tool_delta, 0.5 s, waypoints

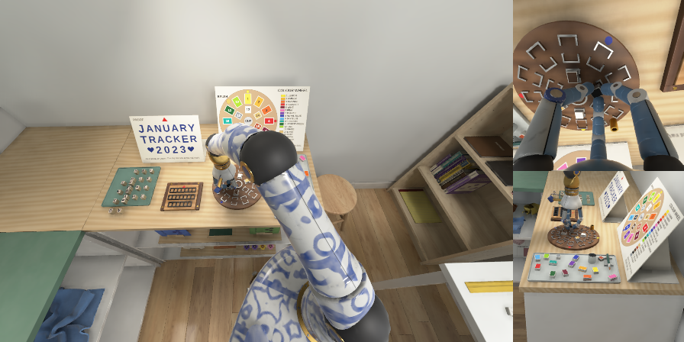R -123 706 415, 0 100 0, -79 0 61, 14, tips 0 -17 146, 11 6 146, -13 8 146. Base. Camera 745, 0 82 57, 100 0 0

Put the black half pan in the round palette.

R500500509500500502487t500505498i498499499m505494497 B500500500
